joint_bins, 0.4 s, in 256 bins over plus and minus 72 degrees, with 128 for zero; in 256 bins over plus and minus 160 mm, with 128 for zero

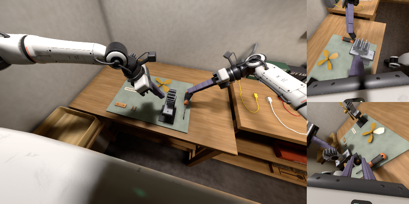R joints 71 28 -72 53 -59 78 -26, 565 -73 138, -14 75 -65, 61 -45 -65, 30. L joints 95 49 -104 115 -91 45 -1, 470 68 165, 24 -52 -82, -91 -41 0, 0. Torso joints 393. Base. Head 15 53. Camera 142 19 554, 58 16 -80, 26 -97 0

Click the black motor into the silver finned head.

126 138 129 137 134 125 154 1 128 128 128 128 128 128 128 0 128 128 128 128 128 128
